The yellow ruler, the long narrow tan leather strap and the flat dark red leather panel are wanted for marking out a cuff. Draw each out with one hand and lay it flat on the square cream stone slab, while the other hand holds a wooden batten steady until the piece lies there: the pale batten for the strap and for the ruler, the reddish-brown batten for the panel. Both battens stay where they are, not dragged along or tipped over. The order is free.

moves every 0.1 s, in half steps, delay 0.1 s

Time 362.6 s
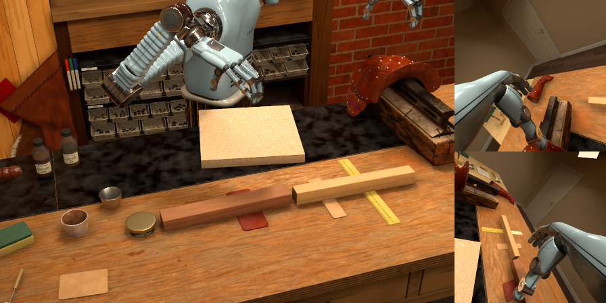C532 R501682612500600500587500451108t516523626i525655627m507655627r489656622l472656603e420692644 L609652655500600500413500549108t516477626i525345627m506345627r489344622l472344603e582642740

hold
R501506502e505510497 L501506502e502514495
R500520500e512530494 L502520499e504542487
R502536499e518548491 L504540498e507566478
R504548498e518560491 L502552499e509578478
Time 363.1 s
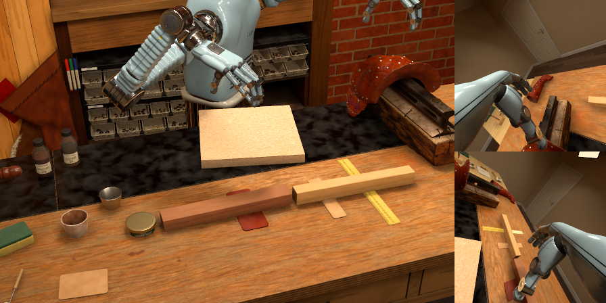C532 R501685612500600500588500452108t516523626i525655627m507655627r489656622l472656603e422695643 L609655655500600500413500549108t516477626i525345627m506345627r489344622l472344603e583646739

R502552499e517564494 L500554500e510580479
R498550501e515562494 L499552503e507576478
R499544503e515554494 L499544503e504568478
R499532503e515542490 L498530501e500554478
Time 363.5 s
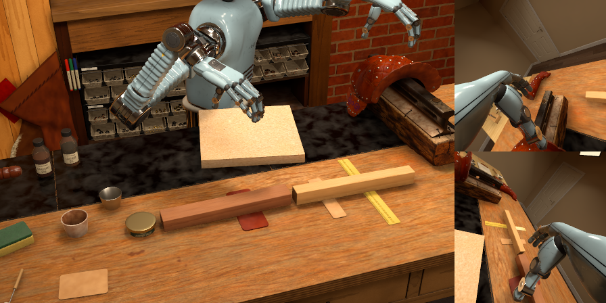C532 R501698612500600500588500452108t516523626i525655627m507655627r489656622l472656603e426712642 L609668655500600500413500549108t516477626i525345627m506345627r489344622l472344603e585668733

Re512524489 L496510502e494534479
R496500502 Le494518488
hold
hold
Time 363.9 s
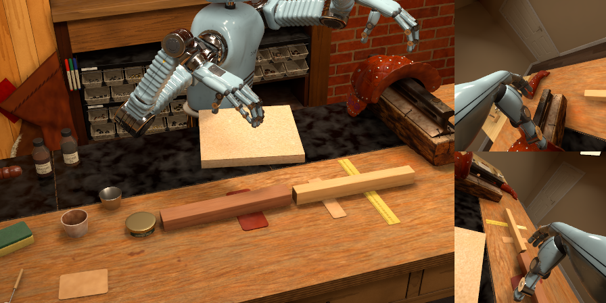C532 R501699612500600500588500452108t516523626i525655627m507655627r489656622l472656603e427715641 L608668655500600500413500549108t516477626i525345627m506345627r489344622l472344603e584672730

hold
hold
hold
Rr499482504l501494505
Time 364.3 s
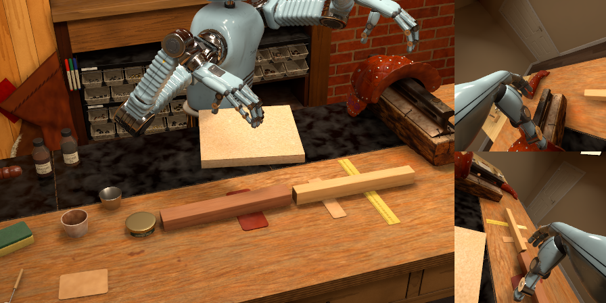C532 R501700612500600500588500452108t516523626i525655627m507655627r489656622l472656603e427715641 L609669655500600500413500549108t516477626i525345627m506345627r489344622l472344603e585672730

Rr499441497l503464516
Ri501500500r501416469l507422503
Rr502430453l508413467
Rr502466456l506443447
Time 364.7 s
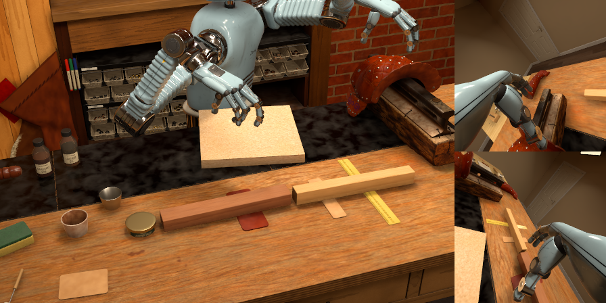C532 R501700612500600500588500452108t516523626i526655627m507655627r489573597l478580608e427715641 L609669655500600500413500549108t516477626i525345627m506345627r489344622l472344603e585672730

Rr501490476l501481456
Rl501498483
Rt500499500r501498496l501501494
Rt500500499l501500497
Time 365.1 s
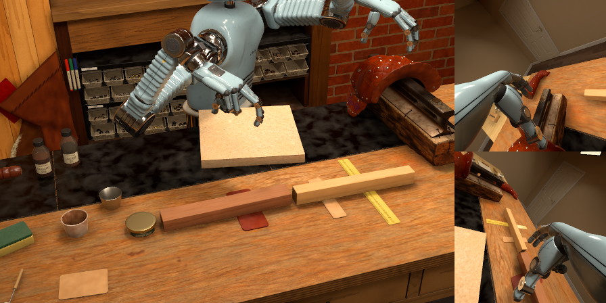C532 R501700612500600500588500452108t516523627i526655627m507655627r490563574l479560566e427715641 L609669655500600500413500549108t516477626i525345627m506345627r489344622l472344603e585672730

Rr500500498l501500498 Lr500503501
Rt500498499l501500499 Lr499527504l501512509
Rt500499500 Li501500500r500571489l505551516
Lr501582463l508586493
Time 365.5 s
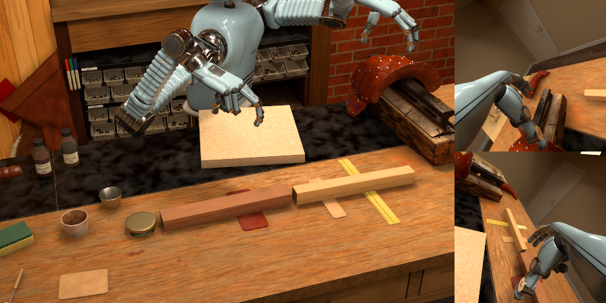C532 R501700612500600500588500452108t516523626i526655627m507655627r490563572l479560563e427715641 L609669655500600500413500549108t516477626i525345627m506345627r488375626l474360614e585672730

Lr502563452l507579456
Lr501525461l503544448
Lr501507481l500509466
Ll501501491
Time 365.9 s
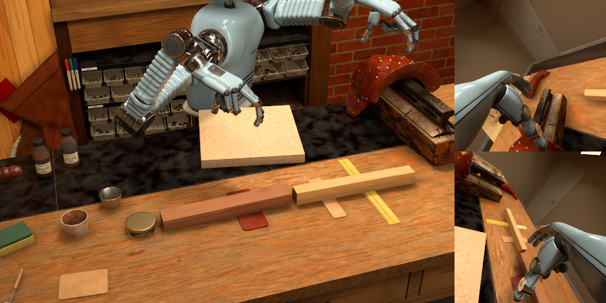C532 R501700612500600500588500452108t516523626i526655627m507655627r490563572l479560563e427715641 L609669655500600500413500549108t516478627i526345627m506345627r490436575l479439569e585672730

Lr501501497l502500497
Ll501500497e505490509
Ll501500496e511472521
Le511456535
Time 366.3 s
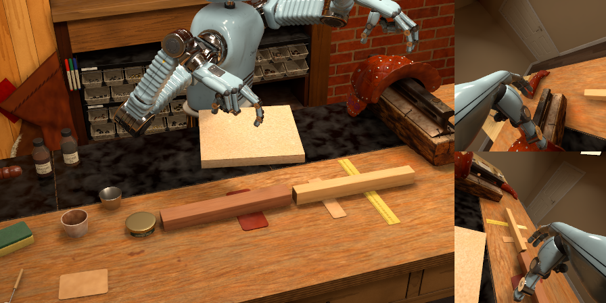C532 R501700612500600500588500452108t516523626i526655627m507655627r490563572l479560563e427715640 L609669654500600500413500549108t516477626i526345627m506345627r491437572l479439565e585670732

L499496503e509448540
Le504450534
Le499448532
Le494444537
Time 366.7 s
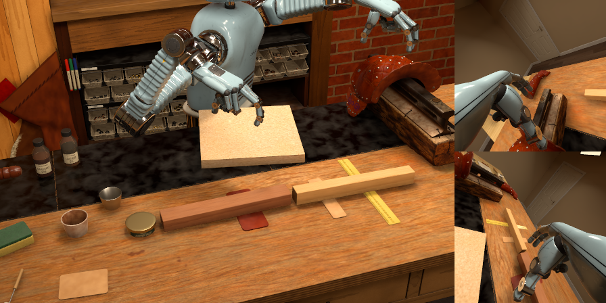C532 R501700612500600500588500452108t516523626i526655627m507655627r490563572l479560563e427715640 L608669655500600500413500549108t516477626i526345627m506345627r491437572l479439563e586659740

Le488442533
Le483444529
Le478444527
Le472444524
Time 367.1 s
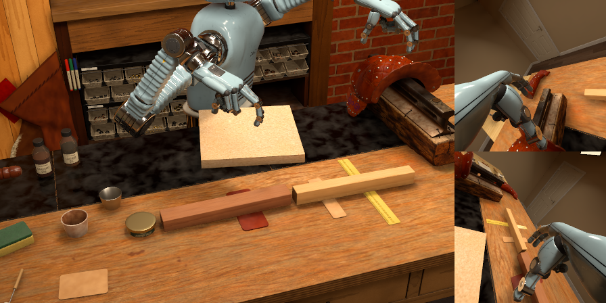C532 R501700612500600500588500452108t516523626i526655627m507655627r490563572l479560563e427715640 L609669655500600500413500549108t516477626i526345627m506345627r491437572l479439563e582646746

Le467448519
Le464448517
Le459450512
Le454454508
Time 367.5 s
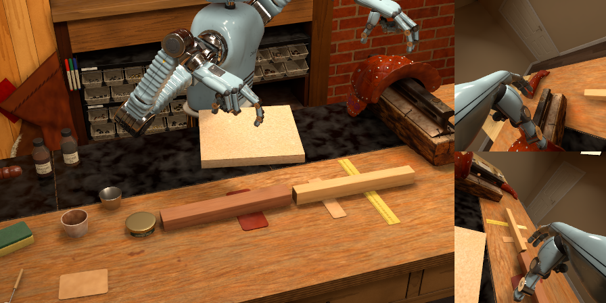C532 R501700612500600500588500452108t516523626i526655627m507655627r490563572l479560563e427715640 L609669655500600500413500549108t516477626i526345627m506345627r491437572l479439563e574635749

Le453458504
Le455464500
hold
hold
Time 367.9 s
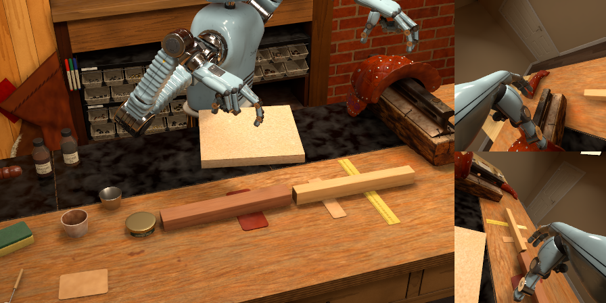C532 R501700612500600500588500452108t516523626i526655627m507655627r490563572l479560563e427715640 L608669655500600500413500549108t516477626i526345627m506345627r491437572l479439563e566628750

hold
R526502489502510499500t500505500i500494500m500494500 L492520488503510501500t500495500i500506500m500506500
R552506473504520498500t500509502i500488500m500488500 L482542473504520500500t500491502i500512500m500512500
R570512462504528498500t500510501i500488500m500488500 L478560462509528500500t500489501i500512500m500512500e513520482
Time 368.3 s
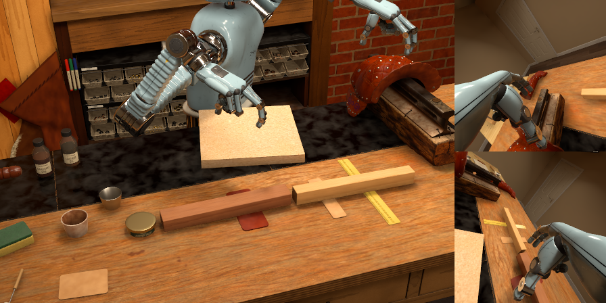C532 R506700610500600502584501445106t516527627i526649628m507649627r490563572l479560563e428712639 L607673652500600502417499556106t516473627i526351628m506351627r491437572l479439563e568629749

R579514457505532497500t500510500i500488500m500488500 L475568459509532500500t500490500i500512500m500512500e513524477
R579514457504534495500t500513500i500488500m500488500 L472568458507532501500t500487500i500512500m500512500
R579516457504534494500i500488500m500488500 L472568458507534501500t500491500i500512500m500512500
R576518456502532490500i500490500m500489500 L471568461508534503500i500512500m500512500
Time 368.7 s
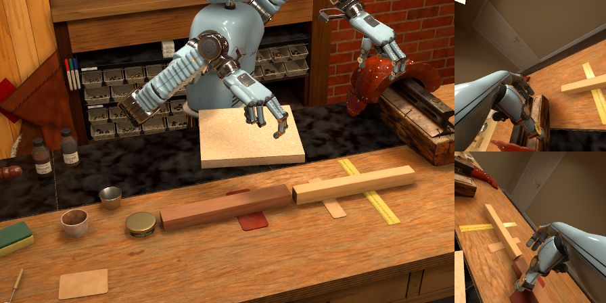C532 R524704600502600506567503426078t516539629i526633627m506634627r490563572l479560563e434699633 L601688643501600509433494574078t516461629i526367627m506366627r491437572l479439563e571636743

R572520456502532490500t500505498i500495500m500495500 L470570464508534503500t500495498i500505500m500505500
R568524458499534489500t500505500i500497500m500497500 L470570464505534502500t500493500i500505500m500505500e518540473
R560530460495534487500t500501500l501500499 L470568464506534504500t500499500i500501500m500501500
R544538464490530485500t500506501i499494500m500494500r500500497l501500497 L468568469507532505500t500494501i500506500m500506500r499500497l501500497
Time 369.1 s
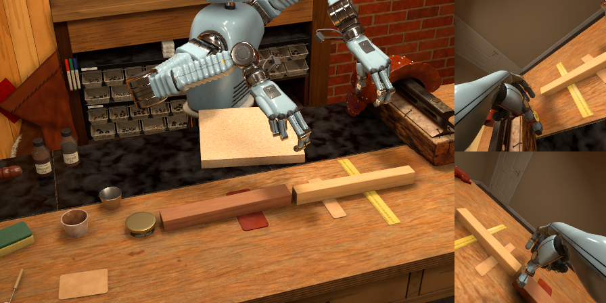C532 R539710591510599505547500412067t516545628i526628627m506628627r490563572l479560563e442683630 L594704635502599515455488588064t516454628i526374627m506373627r491437572l479439563e576646737

R530548467485528483500t500504500i500499500m500499500r500500499l501500500 L467570472505532506500t500495500i500501500m500501500r499500500l501500499
R517562471482524482500r500500501e523442506 L467570474506532508500t500496500
R508572476482520482500t500503499 L467572479505532511500t500497499
R501570484486514487500t500502500r500500501 L468578481505532511500t500498500i500502500m500502500r500499500
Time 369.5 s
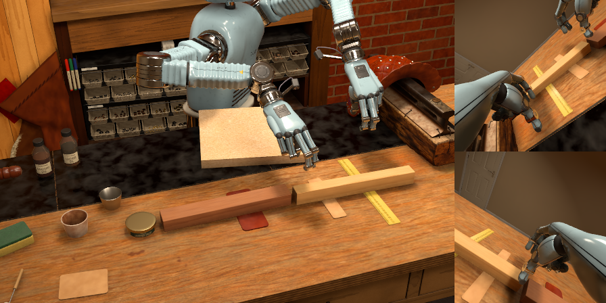C532 R543720583520598492530486406061t516549628i526626627m506626627r491563571l480560563e446673630 L588717629501598519475482595058t516450628i526375627m506375627r490437571l479439562e579655732

R499560494492508493500 L471584483507528510500t500493501i499506500m500506500r500500497l501500497
R500538500 L477576487505520506500t500499500i500499500m501500500r500499500l501500500e497556477
L486560491502512504500r500500501
L495532498m500496500
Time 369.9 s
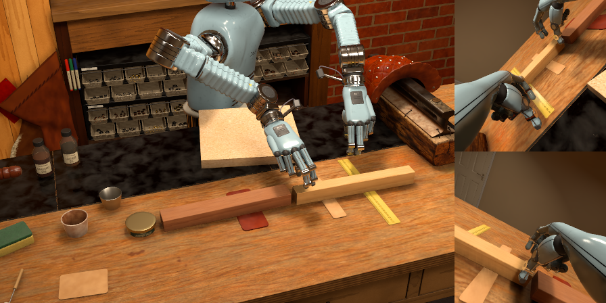C532 R543731581524596485524479405060t516551628i526627627m506627627r491563572l480560563e457659633 L582736626499597524495476597054t516447628i525376627m507376627r491437571l479439562e580672726

Li500499500
hold
L498498501
R500500500
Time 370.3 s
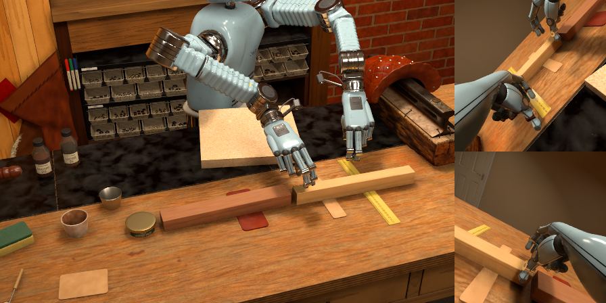C532 R543730581524596485524479405060t516551628i526627627m506627627r491563572l480560563e457659633 L582737626499597524496476597056t516447628i526375627m507375627r491437571l479439563e581673726

R499508498
R498518496
R498526496
R499530498
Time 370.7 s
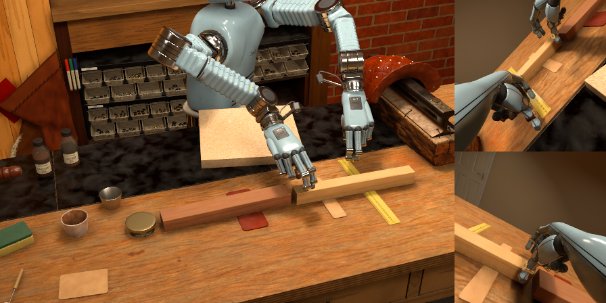C532 R543734580524596485524479405060t516551628i526627627m506627627r491563572l480560563e459659633 L582737626499597524496476597056t516447628i526375627m507375627r491437571l479439563e581673726

R502532499500502500500
R502530499
R500526500
R498520501
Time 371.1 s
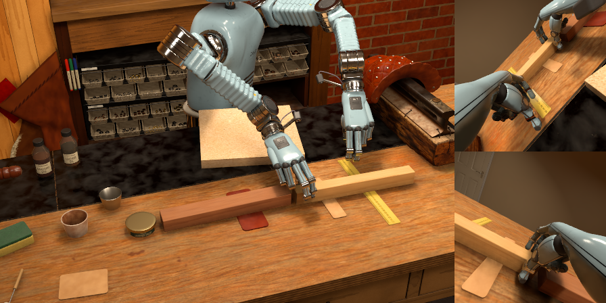C532 R544741580524596485523479405060t516551628i526627627m506627627r491563572l480560563e466658632 L582737626499597524496476597056t516447628i526375627m507375627r491437571l479439563e581673726

R500510500
hold
hold
hold
Rt500504500i500495500m500495500
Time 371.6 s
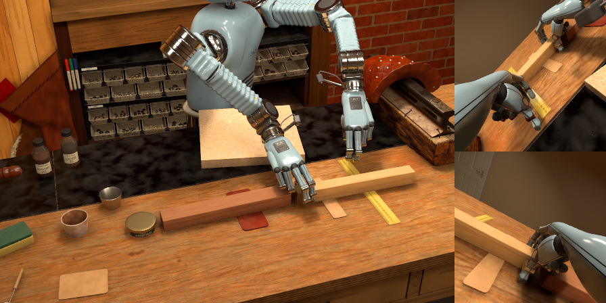C532 R544742580524596485524479405060t516551628i526627627m506627627r491563572l480560563e467658632 L582737626499597524496476597056t516447628i526375627m507375627r491437571l479439563e581673726

hold
Rt500504500i500495500m500495500
Rt500504499i500495500m500495500
Rt500504499i500495500m500495500
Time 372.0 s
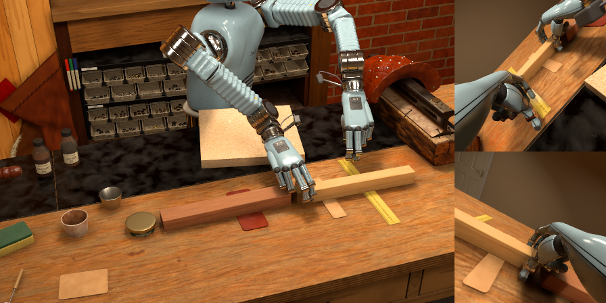C532 R544742580524596485524479405050t516555628i526621627m506621627r491563572l480560563e467658632 L582737626499597524496476597056t516447628i526375627m507375627r491437571l479439563e581673726

Rt500504499i500495500m500495500
Rt500505499i500495500m500495500
Rt500505499i499500500m500495500
Rt499500500i500501500m500495500
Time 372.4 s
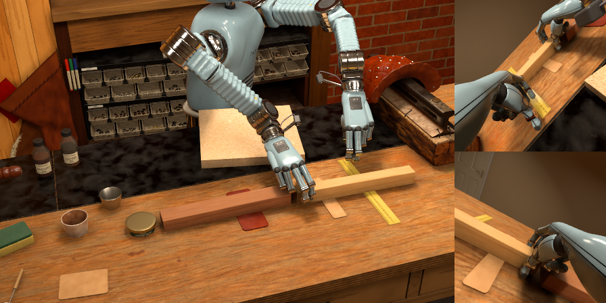C532 R544742580524596485523479405038t517562627i526617627m506616627r491563572l480560563e467658632 L582737626499597524496476597056t516447628i526375627m507375627r491437571l479439563e581673726

Rt500501500i500498500m500499500r500500499l500500499
Rt500503500i500495500m500498499r500500496l501500497
Rt500507500i500494500m500497499l501500496
Rm500496499r500500496
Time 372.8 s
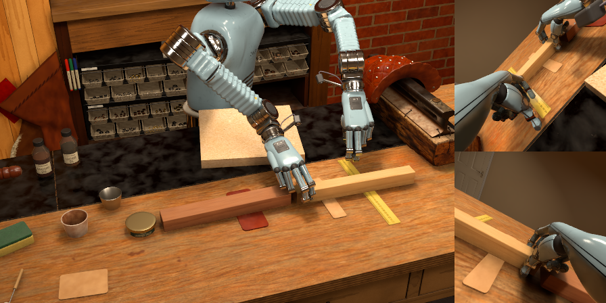C532 R544742580524596485523479405036t517563627i526616628m506615627r491563569l480561561e467658632 L582737626499597524496476597056t516447628i526375627m507375627r491437571l479439563e581673726

Rt500506499m500495499r499500496l501500496
R499500503i499495499r499500496
Rr499500496l501500497
Rr500500496l500500497
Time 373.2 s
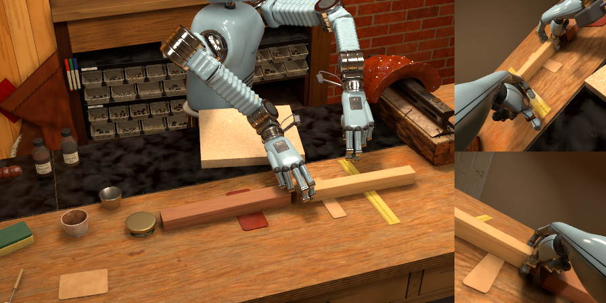C532 R543742580524596484523479405035t517564627i525616628m506615627r491562565l479561557e467658632 L582737626499597524496476597056t516447628i526375627m507375627r491437571l479439563e581673726

hold
R500498500r500500496l500500497 L500502500
R500494500 L500514500
R500490500r499501497l501501497 L497528499
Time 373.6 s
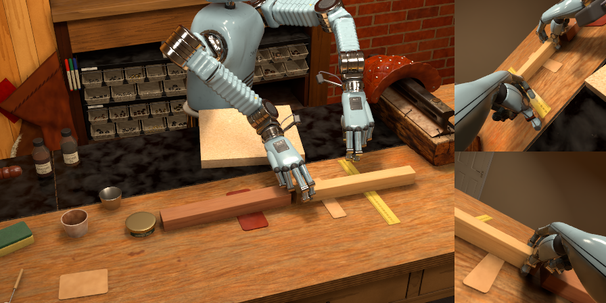C532 R543742580524596485523479405035t517564627i525616628m506615627r491562560l479561553e466658632 L582738626499597524496476597056t516447628i526375627m507375627r491437571l479439563e581674725

L497536499
R499496503 L500534500
Rr499502499l500501499 L501520502
L499510503502500499500
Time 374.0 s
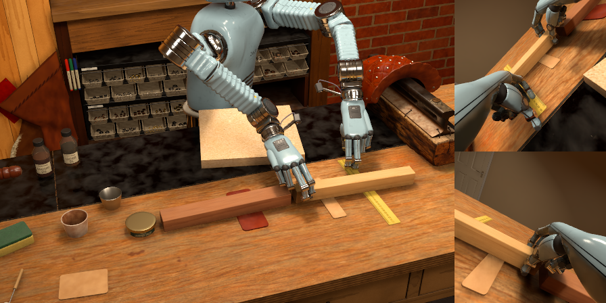C532 R543741580524596485523479405035t517564627i525616628m506615627r490563559l479562552e466658632 L581744625499597523496477597055t516447628i525376627m507375627r491437571l479439563e581677725

Li500498501
hold
Li500497501
hold
R502498499 Li500496501m501499501
R502496499
hold
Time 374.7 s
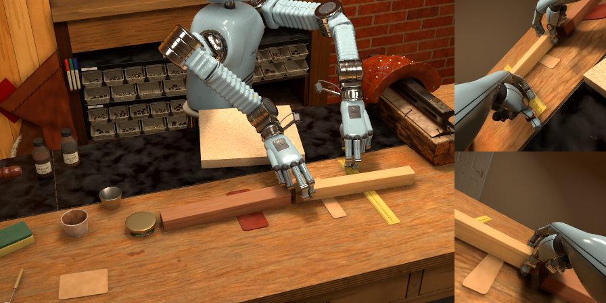C532 R543741580524596485523479405035t517564627i525616628m506615627r490564558l478563551e466658632 L581744625499597523495477597055t516447628i525376627m507375627r491437571l479439563e581677725

Li501495501
hold
hold
L494510523506498499500i500495501
L486510548509498500500m499499500
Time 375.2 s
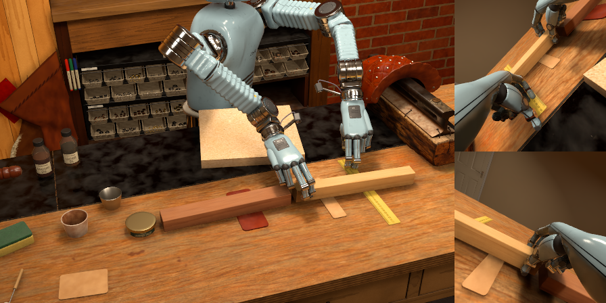C532 R543741580524596485523479405035t517564627i525616628m506615627r490564558l478563551e466658632 L581743626499597523495477597057t516447628i526373627m507374628r491437571l479439563e582675726

L479510569512498501500e520452535
R501498502 L478510579516496501500i500500502m499500500
L477510582519496502500i500501502m500501500
L476510584519496502500i500502502
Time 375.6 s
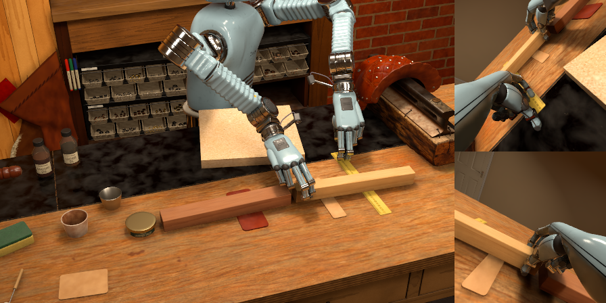C532 R543741580524596485523479405035t517564627i525616628m506615627r490564558l478563551e466658632 L576743641498596529492471595059t516447628i526370627m506374628r491437571l479439563e585664735

L477512586516496501500i500504502
L476512584516498501500
L478512583519498502500i500503501e501466529
L478510583519496502500i500502501
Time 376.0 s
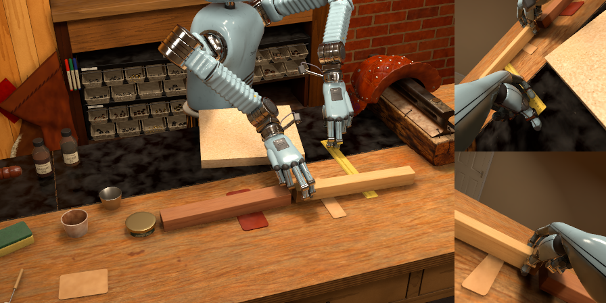C532 R544741580524596485523479405035t517564627i525616628m506615627r490564558l478563551e466658632 L571742658496593536490464593056t516447628i525375628m507375628r491437571l479439563e587655743

L476510584519496502500
L476508584519496502500
L478508583517496502500
L477508582517496502500i501499501
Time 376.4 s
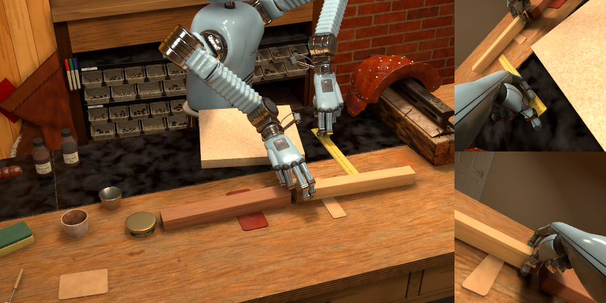C532 R544741580524596485523479405035t517564627i525616628m506615627r490564558l478563551e466658632 L566742675494590544487456589055t516447628i525377628m507375627r491437571l479439563e587649752

L477508582517496502500i501498501m500499500e494474528
L476508584517496502500i501497500e491474527
L476508584517496502500e498482530
L479504581517496502500i500496500
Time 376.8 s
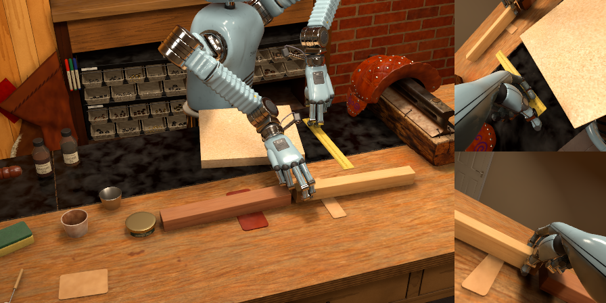C532 R543741580524596485523479405035t517564627i525616628m506615627r490564558l478563551e466658632 L561741689491586550485449585055t516447628i526377628m507375627r491437571l479439563e586644757

L484490565m500498501
L490472541510500502500
L497458515505504502500
L501458497502510499500i500501500m500501500
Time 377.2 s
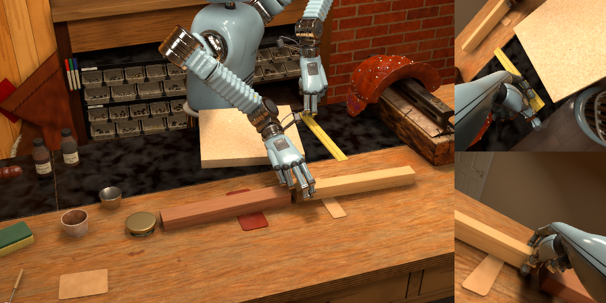C532 R544741580524596485523479405035t517564627i525616628m506615627r490564558l478563551e465658632 L558736700491583555486444582057t516447628i526373628m507374627r491437571l479439563e585640766

L509478482496520497500
L512500471495530498500
R501500502 L515510468493534499500e517526489
L516512469490536498500e517526494
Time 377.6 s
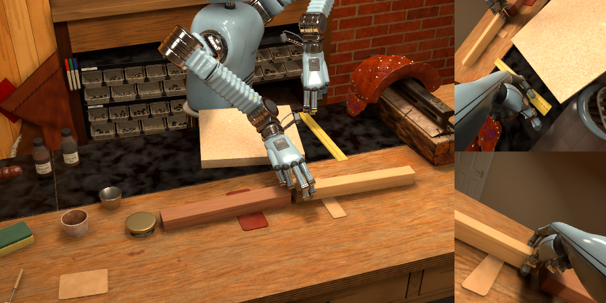C532 R544741580524596485523479405035t516564627i525616628m506615627r490564558l478563551e465658632 L561734695503585553502447585057t516447628i526374628m507375627r491437571l479439563e588643766

L517512471488536499500e521530496
L518510470488536499500
L518508470489534501500
L518508470489534501500
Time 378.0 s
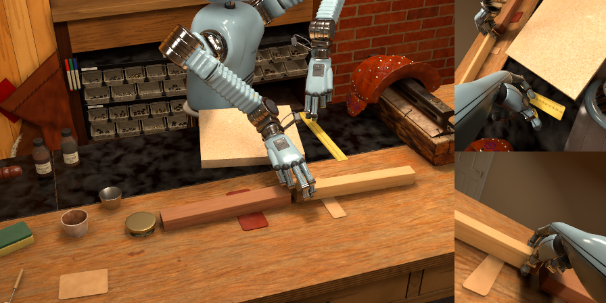C532 R544741580524596485523479405035t516564627i525616628m506615627r490564558l478563551e466658632 L566737688516589543525454585057t516447628i526374628m507375627r491437571l479439563e593651765

L518504470490536503500
L518500470490536503500
L521492471490534507500
L524482472493534508500
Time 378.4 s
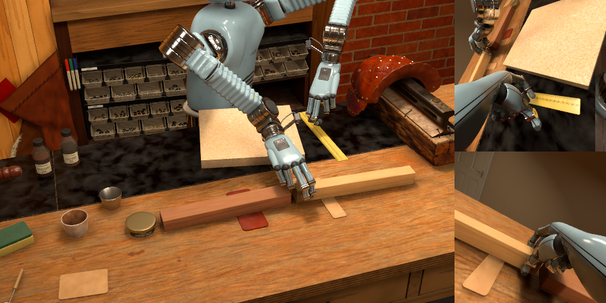C532 R544741580524596485523479405035t516564627i525616628m506615627r490564558l478563551e466658632 L570737680523592531549461578057t516447628i526374628m507375627r491437571l479439563e597661764

L521482476495528507500
L516486483497520508500
L509492491498512505500
hold
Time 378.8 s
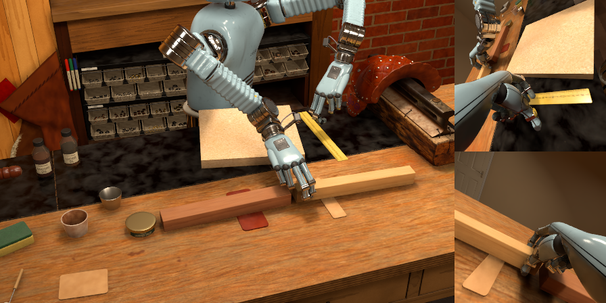C532 R544741580524596485523479405035t516564627i525616628m506615627r490564558l478563551e466658632 L574734676523594525563466570057t516447628i526374628m507375627r491437571l479439563e599668761

R498498501
hold
L500502500
L497508495
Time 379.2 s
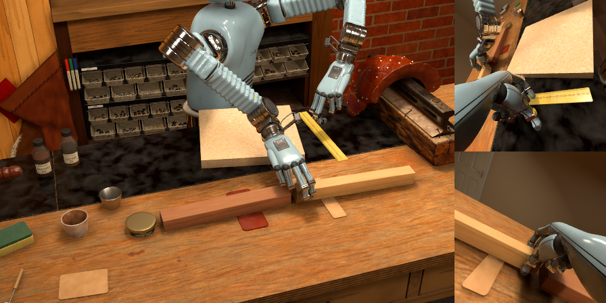C532 R544741580524596485523479405035t516564627i525616628m506615627r490564558l478563551e466658632 L574734676523594525563466570057t516447628i526374628m507375627r491437571l479439563e599668761

L493514490
L492518488e495502482
L495522489
L496526493
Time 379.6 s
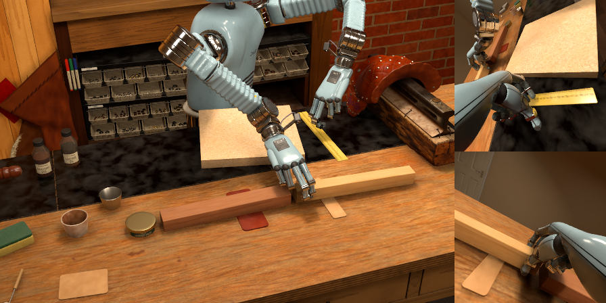C532 R543741580524596485523479405035t516564627i525616628m506615627r490564558l478563551e465658632 L573738673523594525563466570057t516447628i526374628m507375627r491437571l479439563e598669758

L497530499500502500500
L499526503
L501518502
L501512502
